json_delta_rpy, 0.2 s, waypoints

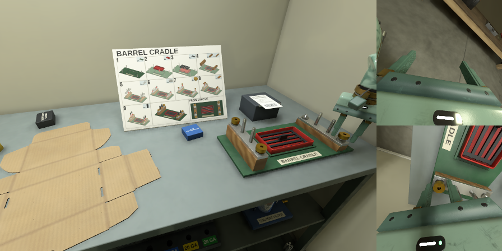R 511 -592 916, 0 -1 -100, 85 52 0, 36. L -113 357 383, -86 -8 -51, -27 91 31, 110. Base. Head -14 34. Camera 222 -22 1238, 80 -20 -56, -25 -97 0

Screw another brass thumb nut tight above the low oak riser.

{"right": {"position": {"x": 0.4, "y": -0.1, "z": -0.5}, "rotation": {"roll": 0.0, "pitch": 0.0, "yaw": -6.7}, "grip": 0.19}, "left": {"position": {"x": 0.1, "y": 0.1, "z": -0.1}}}
